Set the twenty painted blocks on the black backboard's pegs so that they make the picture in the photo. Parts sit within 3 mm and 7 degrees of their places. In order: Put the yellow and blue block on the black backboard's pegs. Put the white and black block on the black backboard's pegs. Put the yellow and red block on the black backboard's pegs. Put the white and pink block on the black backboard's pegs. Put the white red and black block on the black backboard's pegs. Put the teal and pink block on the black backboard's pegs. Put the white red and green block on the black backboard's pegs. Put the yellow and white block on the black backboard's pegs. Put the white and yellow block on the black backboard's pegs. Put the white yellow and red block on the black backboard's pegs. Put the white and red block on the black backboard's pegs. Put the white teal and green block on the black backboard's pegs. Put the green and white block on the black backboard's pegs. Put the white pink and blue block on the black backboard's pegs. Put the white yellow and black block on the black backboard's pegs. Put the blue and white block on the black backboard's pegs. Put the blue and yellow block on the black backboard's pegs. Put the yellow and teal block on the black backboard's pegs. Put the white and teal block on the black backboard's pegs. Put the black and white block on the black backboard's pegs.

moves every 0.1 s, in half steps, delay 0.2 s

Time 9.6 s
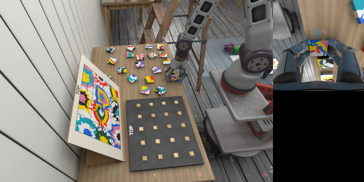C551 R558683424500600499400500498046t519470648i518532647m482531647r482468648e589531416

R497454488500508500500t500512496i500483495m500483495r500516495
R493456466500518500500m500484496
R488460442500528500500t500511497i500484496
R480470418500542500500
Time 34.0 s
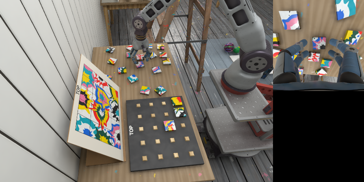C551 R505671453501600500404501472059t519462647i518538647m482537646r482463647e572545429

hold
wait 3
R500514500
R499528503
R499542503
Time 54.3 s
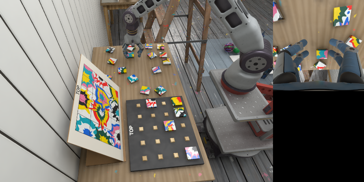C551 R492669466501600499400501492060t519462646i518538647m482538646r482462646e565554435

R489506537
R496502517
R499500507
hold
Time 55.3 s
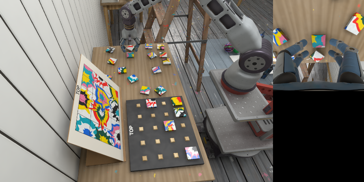C551 R488671480500600500400500493060t519462646i518538647m482538646r482462646e562561442

R499544498
R499544498
R499540498
R500532500
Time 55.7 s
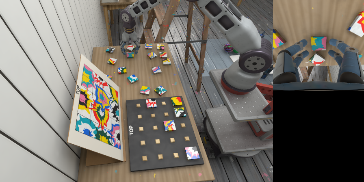C551 R488677479500600500400500493060t519462646i518538647m482538646r482462646e560563443

R498518501
R500510500
hold
hold
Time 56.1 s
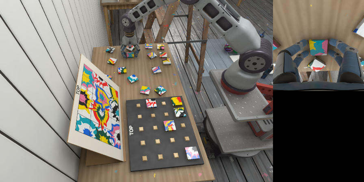C551 R488683479500600500400500492060t519462646i518538647m482538646r482462646e558566444

hold
R500502500t500502500i500498500m500498500r500502500
Rt500505500i500495500m500495500r500505500
R500504500t500508500i500492500m500492500r500508500
R500500500t500510500i500490500m500490500r500510500
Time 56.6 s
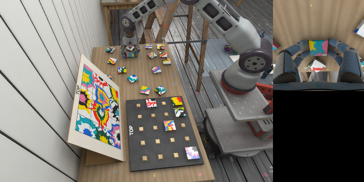C551 R488683479500600500400500492058t519463646i518537647m482537646r482463646e558566444

R500490500t500510500i500490500m500489500r500511500
R500474500t500502499i500495499m500496499r500504499
R500460496500502500500t500505498i500489497m500490497r500509498
R501454487500504500500t500509497i500484495m500485495r500513496
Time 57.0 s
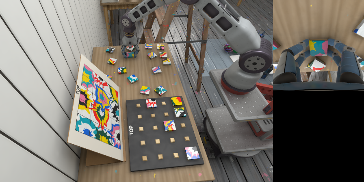C551 R488682479500600500400500492046t519470647i518532648m482531647r482469647e558566444

R504454466498514501500i500486496m500486496
R508460445498524501500m500487497
R512468418500534500500r500514497
R512478396499542498500m500488497
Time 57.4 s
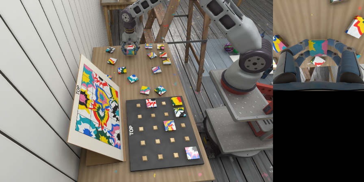C551 R488675476500600500400500497045t519469646i518530646m482530646r482469646e561561441

R514488383499548498500
R516494377498552501500
R517498375498552501500
R517498375497552499500
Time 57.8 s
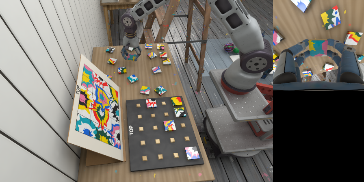C551 R491669454500600500404500529045t519469646i518530646m482530646r482469646e564552430

R515500376499552498500
R515500376500552500500
R517500375498554501500
R517500375498554501500
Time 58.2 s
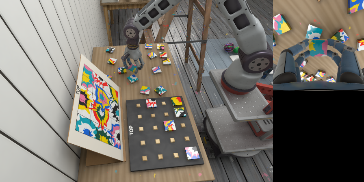C551 R494669428500600501422500562045t519469646i518530646m482530646r482469646e567546417

R515500376498552501500
R517502375497552499500
R516502377497552499500
R514504385497550499500
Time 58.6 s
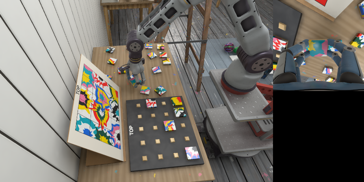C551 R498669402500600501450499586045t519469646i518530646m482530646r482469646e569543404

R512504400498542501500
R511506418498534501500
R509504441500524500500
R504504462499516498500
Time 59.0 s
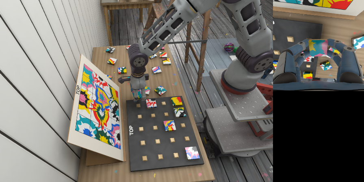C551 R500670380500600500480500598045t519469646i518530646m482530646r482469646e570543393

R502502482
R500502494498504501500
hold
R500498500
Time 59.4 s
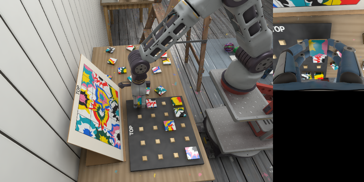C551 R501671373500600500490500599045t519469646i518530646m482530646r482469646e570544389

hold
hold
hold
R501510502
R501520502
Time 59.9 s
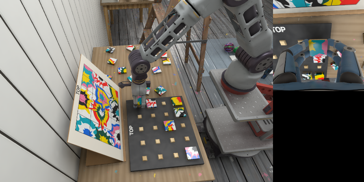C551 R501670373500600500491500600045t519469646i518530646m482530646r482469646e570544389

R499528503
R498530501
R498526501
R500522500
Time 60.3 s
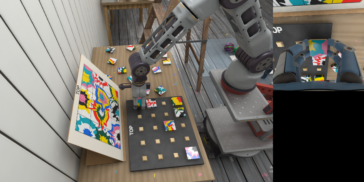C551 R501675373500600500491500600045t519469646i518530646m482530646r482469646e569545388

R500514500
R500510500
R500506500
R500506500
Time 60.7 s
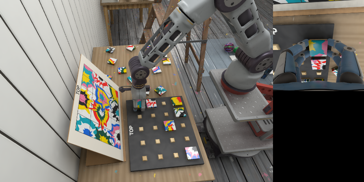C551 R501679373500600500491500600045t519469646i518530646m482530646r482469646e566548388

R500504500
hold
hold
R501502502t500505499i500494499m500494499r500507499
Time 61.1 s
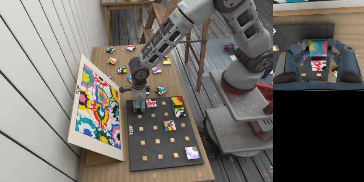C551 R501680373500600500491500600045t519469646i518530646m482530646r482469646e566548388

Rt500501500i500499500m500499500r500501500
Rt500499500i500501500m500501500r500499500
hold
R500500500t500499500i500501500m500501500r500499500
R500496500i500501500m500501500
R500486500t500495500i500505500m500506500r500496500
R500474500t500495500i500506500r500495500
R500468504t500497500r500496500
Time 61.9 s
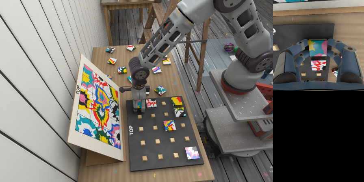C551 R501679373500600500491500600050t519466647i518532646m482532646r482466646e566548388

R499468513500502500500
R497472536502506499500
R493474559500510500500
R489480586500516500500
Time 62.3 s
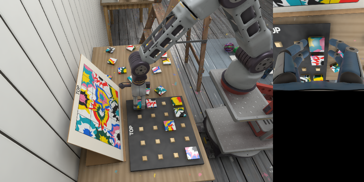C551 R501673375500600500492500600059t519462646i518537646m482537646r482462646e569545389

R489486608500520500500
R486492622500520500500
R486494628500522500500
R485498631502522499500
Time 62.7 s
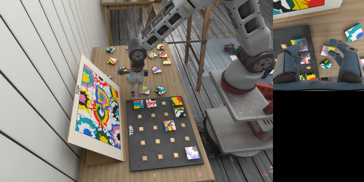C551 R499669394500600500503500600059t519462646i518537646m482537646r482462646e570543398

R488498632502522499500
R486500633502522499500
R487500630500524500500
R485500631501524502500
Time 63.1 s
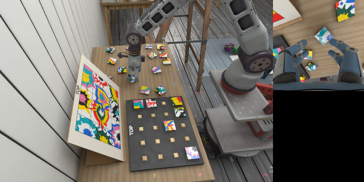C551 R497669421500600500519500598059t519462646i518537646m482537646r482462646e569544411

R487500630503524501500
R485500631502522499500
R485500631500522500500
R486500633500522500500
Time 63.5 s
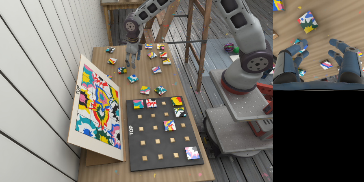C551 R494669447500600500535500594059t519462646i518537646m482537646r482462646e567548424

R487500630502522499500
R486502626502522499500
R488506621503522501500
R488510606501518502500
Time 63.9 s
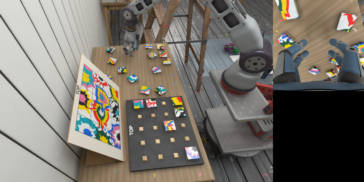C551 R491669474501600500549500587059t519462646i518537646m482537646r482462646e565555438

R492510587501516502500
R494510561500510500500
R496506538502506499500
R497502519
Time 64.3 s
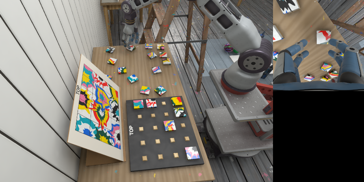C551 R489671495500600500560500580059t519462646i518537646m482537646r482462646e562565449

R499500507
hold
hold
R500500500500502500500
hold
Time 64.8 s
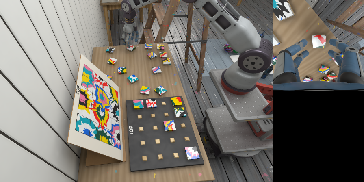C551 R489671498500600500561500579059t519462646i518537646m482537646r482462646e562568452

hold
hold
R500514500
R501528502
R501542502
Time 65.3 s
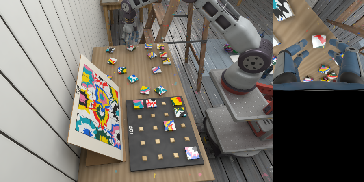C551 R489671498500600500562500579059t519462646i518537646m482537646r482462646e562568452

R501544504500502500500
R501542502
R501532502
R500520500
